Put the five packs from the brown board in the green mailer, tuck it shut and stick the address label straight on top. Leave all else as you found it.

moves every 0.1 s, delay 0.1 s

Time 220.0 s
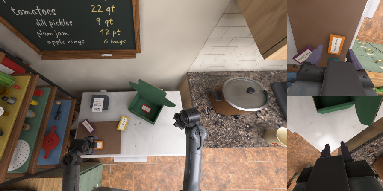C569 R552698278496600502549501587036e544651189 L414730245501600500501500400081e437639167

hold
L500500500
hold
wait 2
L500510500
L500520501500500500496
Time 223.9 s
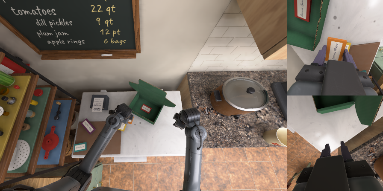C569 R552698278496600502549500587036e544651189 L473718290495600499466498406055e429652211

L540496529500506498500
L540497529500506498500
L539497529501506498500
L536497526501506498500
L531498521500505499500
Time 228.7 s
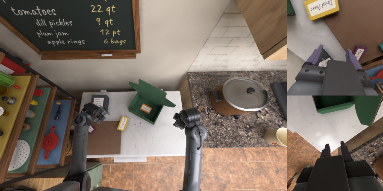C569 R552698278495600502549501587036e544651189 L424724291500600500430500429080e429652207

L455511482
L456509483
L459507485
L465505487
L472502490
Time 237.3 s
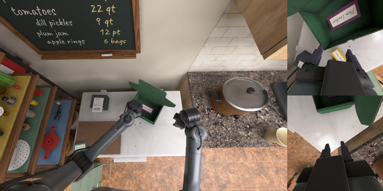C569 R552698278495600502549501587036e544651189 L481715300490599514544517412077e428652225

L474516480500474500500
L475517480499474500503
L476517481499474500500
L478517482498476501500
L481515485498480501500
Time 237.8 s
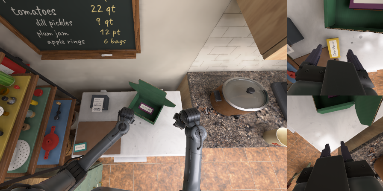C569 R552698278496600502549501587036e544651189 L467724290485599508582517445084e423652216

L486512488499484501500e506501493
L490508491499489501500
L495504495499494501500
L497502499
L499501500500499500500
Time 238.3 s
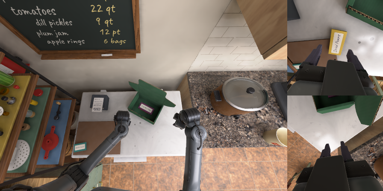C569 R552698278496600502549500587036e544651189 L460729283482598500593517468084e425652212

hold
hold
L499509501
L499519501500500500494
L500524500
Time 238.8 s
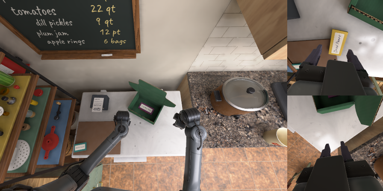C569 R552698278496600502549500587036e544651189 L459731284482598500594517469084e427652212

L500524500500500500488
L500519500
L500511500
L500505500
hold
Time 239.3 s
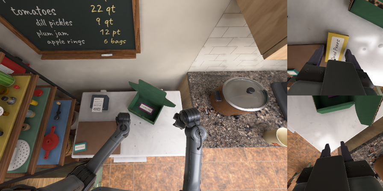C569 R552698278496600502549500587036e544651189 L459742284482598500594517469072e434653211

hold
L500500500500500500478
hold
hold
hold
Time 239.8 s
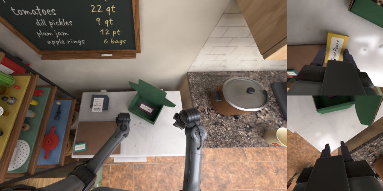C569 R552698278496600502549500587036e544651189 L459743284482598500594517469057e434653211

L500500500500500500492
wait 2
L500492500500501500500
L500483500500502500500
L501476502499510499500
L505472503498519499500
L507471504498523499500
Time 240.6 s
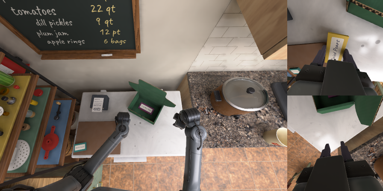C569 R552698278496600502549501587036e544651189 L460736284483599501591516463057e429652211

L510472505498523498500
L514475507498523498500
L517478509498523498500
L520481512497523498500
L523484513497522498500
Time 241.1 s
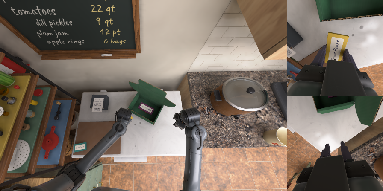C569 R552698278496600502549500587036e544651189 L466721287487599504566512426057e422652213

L525488515498523498500
L526492515498523498500
L526495515498522498500
L527497516498523498500
L526498517498523498500
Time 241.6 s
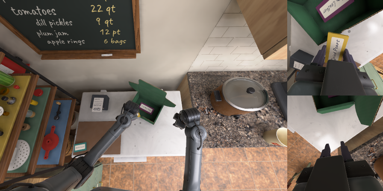C569 R552698278496600502549500587036e544651189 L480715295492600504528506404057e431652221

L526499517498522498500
L526500517499522498500
L526501517499523498500
L525501517498523498500
L524501516498522498500
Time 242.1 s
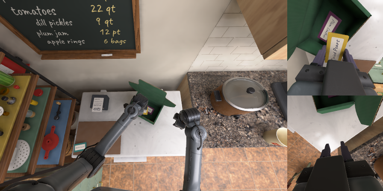C569 R552698278496600502549500587036e544651189 L495715304497600503484502401057e443650231

L520501514498519498500
L516501511499515499500
L512501508499510499500
L507501505500506499500
hold
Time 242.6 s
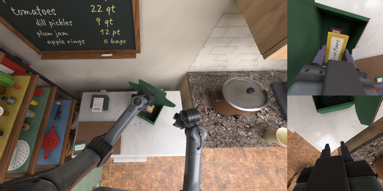C569 R552698278496600502549500587036e544651189 L505716311500600500453500412057e452646240

L500500500500501500500
hold
hold
L499507500
L499517500
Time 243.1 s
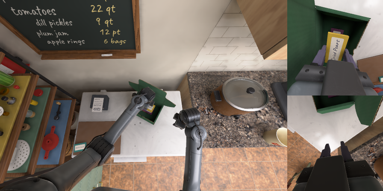C569 R552698278496600502549500587036e544651189 L506716312500600500450500413057e452646241

L499527500
L500532500500501500500
L500530500
L500523500
L499515500
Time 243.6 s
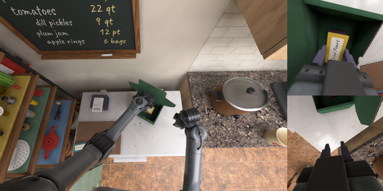C569 R552698278496600502549500587036e544651189 L506730312500600499450499414057e454644245

L499509500500500500512
hold
hold
hold
hold
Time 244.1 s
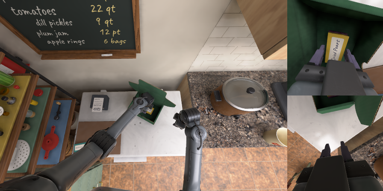C569 R552698278496600502549500587036e544651189 L505735312500600500450500414069e455643247

hold
L500490500
L499480498500498500500
L493476488502488500500
L486476475503478500500
L482477467502473499500
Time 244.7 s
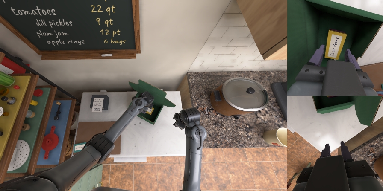C569 R552697279496600502549500587036e544651189 L504727310500600501457501410069e451646241

L482478468502472499500
L481479468503472500500
L480480467503472500500
L479482466502472500500
L479484466502472500500
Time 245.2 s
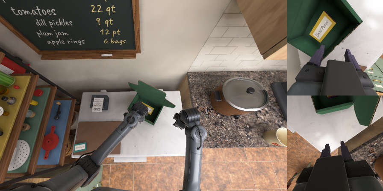C569 R552698278495600502549501587036e544651189 L494715292500600507508507401069e435652220

L478486466503472500500
L476488465503472500500
L475491465503472499500e458491496
L474494465503472499500
L473497466502473500500
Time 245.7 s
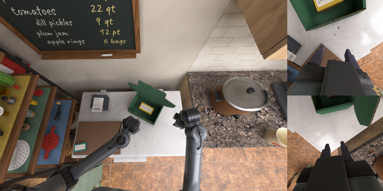C569 R552698278495600502549501587036e544651189 L481707273496599512558512419069e413650213

L472499467502473500500
L472503468503472500500
L471506468503472500503
L470509470502473500500
L469512471502473499504
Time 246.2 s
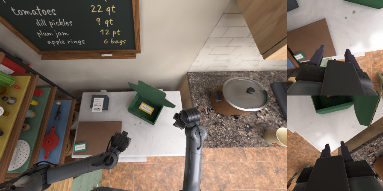C569 R552698278495600502549501587036e544651189 L465708255490599514591515461069e391641216

L469515473503473499500
L469517475503473500500
L469519478503472500500
L468520480503472499500
L466522481503473500500
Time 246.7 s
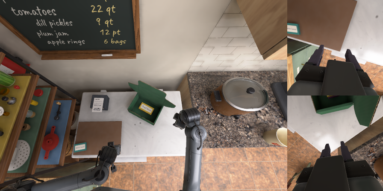C569 R552698278495600502549500587036e544651189 L447716241485598512598514514073e385636199

L463522484503473500504
L463522490504473500500
L462521490503473500505
L461519494503473499500
L459517497504473500507e535497476
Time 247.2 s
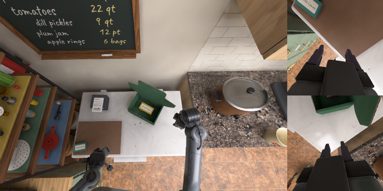C569 R552698278495600502549501587036e544651189 L427728233480598508577511563073e399628165

L459514501504472500500e534503487
L458510504503472499500
L458504508503473499500
L459499510503473500500
L460494512503473500500
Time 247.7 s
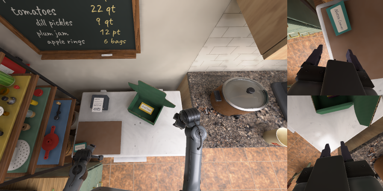C569 R552698278496600502549500587036e544651189 L404735234479598502534505594080e420631158

L463490513503475500500
L470489512502478500500
L477490510502483500500
L485492507501488500500
L491495504500493500500
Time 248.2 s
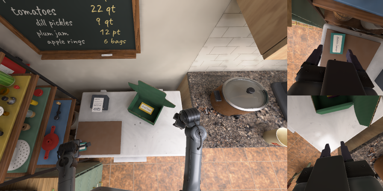C569 R552698278496600502549500587036e544651189 L386730241479598498490500600080e435640168

hold
L499500501500499501500
hold
hold
L499509500
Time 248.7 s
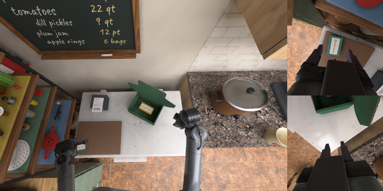C569 R552698278496600502549500587036e544651189 L384729242479598496483500599080e435641170

L499519499500500500496
L499524500e493504507
L499525499500499500489e493504508
L499519499e495503507
L500512500e498502504
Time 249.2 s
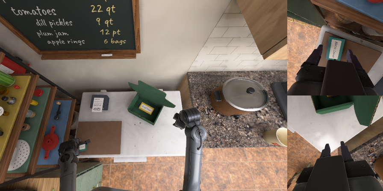C569 R552698278496600502549500587036e544651189 L383739242479598496482500598080e432643173

Le499501501
L500501500
hold
L500500500500500500478
hold
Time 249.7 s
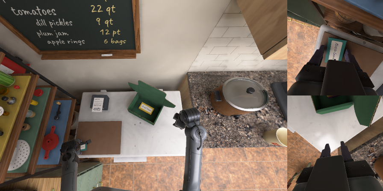C569 R552698278496600502549500587036e544651189 L383742242479598496482500598069e432643174

hold
hold
L500500500500500500492
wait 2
L500492500500501500500
L501483501500503500500
L505477503500511500500
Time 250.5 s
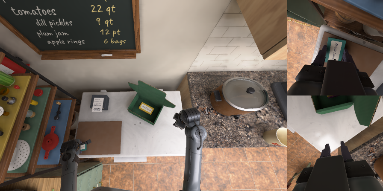C569 R552698278496600502549500587036e544651189 L383741242479598496483500599054e432643174

L510474507500519499500
L515476510500523499500
L519480513500524500500
L523484514500524500500e482491488
L525487515500523500500e480492491
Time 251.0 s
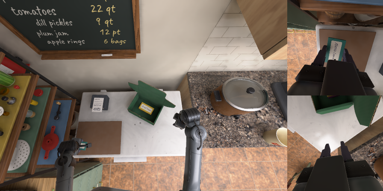C569 R552698278496600502549501587036e544651189 L390728246479598504517500598054e429638166

L525489516500523500500e481494495
L526491516500524499500e480495498
L527492516500524499500e479496501
L527493516500523500500e480498504
L528494516500523500500e481500507
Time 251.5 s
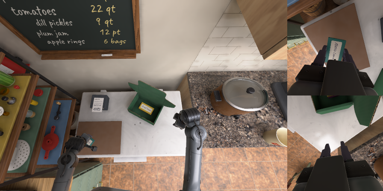C569 R552698278496600502549501587036e544651189 L404722254483598512560500580054e417635164

L528495516500523499500e482501509
L528496516500523499500e484503512
L528496516500524500500e487504514
L528496516500524500500e489505515
L528497516500523499500e491507517
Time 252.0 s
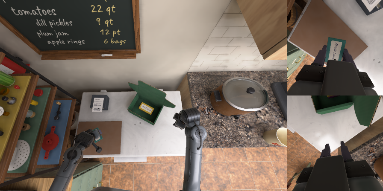C569 R552698278496600502549500587036e544651189 L420719263490598518589500546054e406635170

L528498516500523499500e494509518
L529498516500524500500e498509519
L529498515500524500500e501510519
L529498515500523499500e503511520
L528498515500523500500e506511521
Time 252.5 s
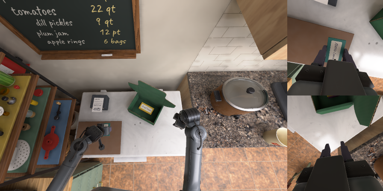C569 R552698278496600502549500587036e544652189 L434718271499598521600500506054e403640181

L528498516500523500500e509511522
L529499515500523499500
L528499516500524500500
L528499515500524500500
L528499516500523500500
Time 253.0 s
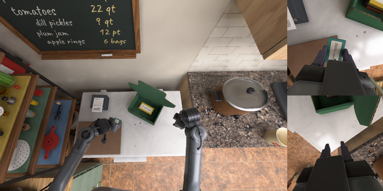C569 R552698278496600502549500587036e544651189 L452717280509598519590500457054e407646194

L528500515499523500500
L528499515499524500500
L527499515500524499500
L527500515500523500500
L527499515500523500500
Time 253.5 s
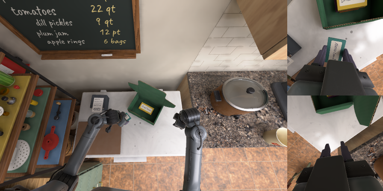C569 R552698278496600502549500587036e544651189 L467717288517598513562500421054e417651209

L527499516500523500500
L527500516500523500500
L527499516500523500500
L526499516499524500500
L526499516499524500500
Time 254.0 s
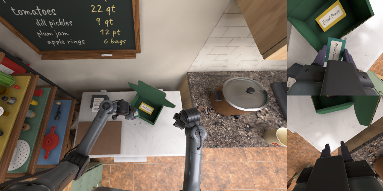C569 R552698278496600502549500587036e544651189 L483716297520598505521500402054e426651229

L526499516500523500500
L525499516500523500500
L525499516500523500500
L525498516500522499500
L521499514500519499500
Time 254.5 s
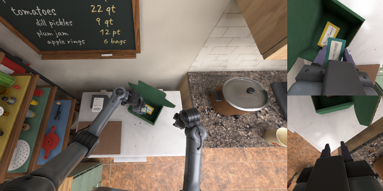C569 R552698278496600502549500587036e544651189 L497716306520598494475499403054e436644250

L516499512500516500500
L511499508501511500500
L507499505501506500500
L502500501500503500500
hold
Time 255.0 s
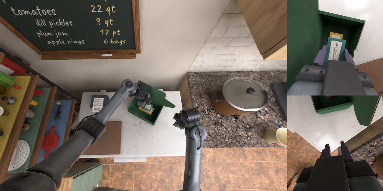C569 R552698278496600502549500587036e544651189 L505716311518598490451500413054e444637262

hold
L500500500
hold
L500506500
L499517498500499500500
L499526496
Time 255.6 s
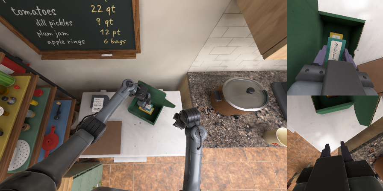C569 R552698278496600502549500587036e544651189 L506717311518598489450500414054e444636262

L499532497500499500500
L500529499
L500518500
L499508501501500500512
L499503500
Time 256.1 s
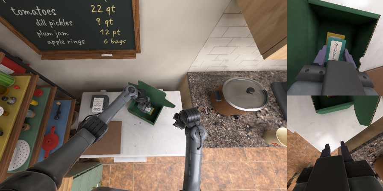C569 R552698278496600502549500587036e544651189 L505731310518598489451499413054e446636262

hold
hold
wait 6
L501500500
hold
hold
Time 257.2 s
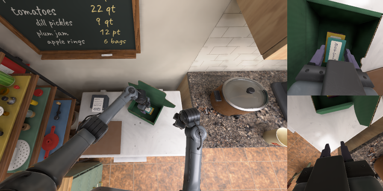C569 R552698278496600502549500587036e544651189 L505732310518598490451500413066e446636262

hold
R500497506503500499500 L500490500
R500494511506500497500 L498478501501500500500
R500491514507500497500 L488470504506500499500e472509491
R499490515506500498500 L478467504511500499497e457513484
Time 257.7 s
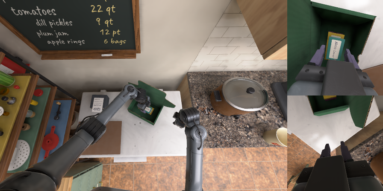C569 R552696281499600508549494587036e547652189 L505725311519598492451502413066e444637261

R497488519507500498500 L471464505513500500500
R499484523508500497500 L470460509513499500500
R499484525505500497500 L471458515510499501500
R495488525501500499500 L471459520507500502500
R495492522498500501500 L475464523503500503482
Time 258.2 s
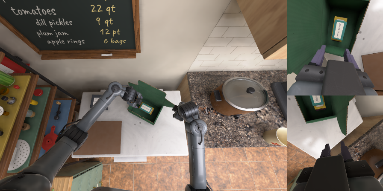C569 R551688293503598518549482585036e554653195 L489703316518597514452521415063e423641254

R495495518497500502500 L482472524499500503500e493476533
R496496515496500502500 L487476525497499503488e481458550
R496498515495500502500 L486479532494499505500e488445558
R495500514494499503500 L487483538491499506500e509441556
R497500512494500502500 L493488539490499505500e526447545
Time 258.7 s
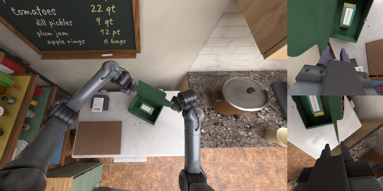C569 R548686303499599511549491587036e549651208 L480689332511599510451514414037e417624274

R497500509495500502500 L498493533491500505500e537455534
R497500506496500502500 L500497522493500504500e536468521
R498500505497500501500 L500498515496500502500
L500500507498500501500
L500500502
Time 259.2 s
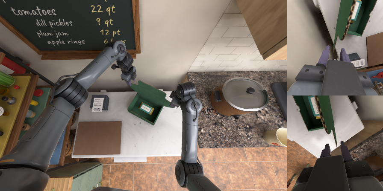C569 R547686307496600503549500587036e546649218 L479686346505600497451500413037e433603290

R500500500
hold
hold
L501500500
L504499501501501499500
L509498503502502499500e501504497
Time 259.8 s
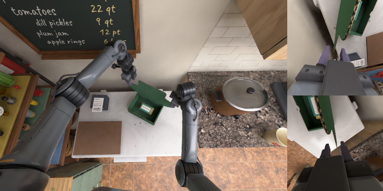C569 R547686307496600503549499587036e546649218 L479686346505600497451500413037e435602291

L513497504503502498500e504507497
L516495505504503498500e505509496
L517493507505503498500e506510495
L518493507505503498500e507511494
L516492508505502498500e508512493
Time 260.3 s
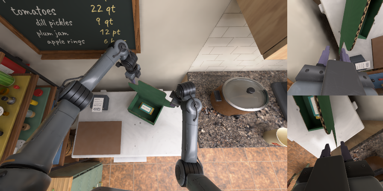C569 R547686307496600503549499587036e546649218 L488683349508600504447508416037e437606289

L512492508504501498500e508514491
L508494507504501499500e508515490
L502496505503500500500e508517489
L497498503501498501500e508516489
L491501500499498501500e508515489
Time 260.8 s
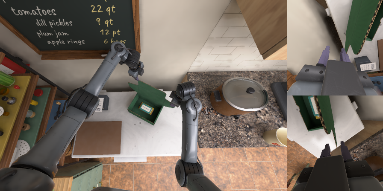C569 R547686307496600503549499587036e546649218 L492680352510599510446514417037e442614284

L487504497498498502500e507515488
L485507494496497502500e507514488
L484508492495497502500e507513489
L484509491495498502500e505511490
L485509490495498502500e504509491
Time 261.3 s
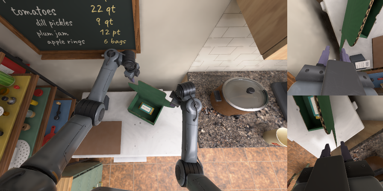C569 R547686307496600503549499587036e546649218 L484683349507600504449507414037e446621278

L488508491496499502500e503507493
L492506493497499502500e502505496
L495503496498499501500e502503498
hold
hold
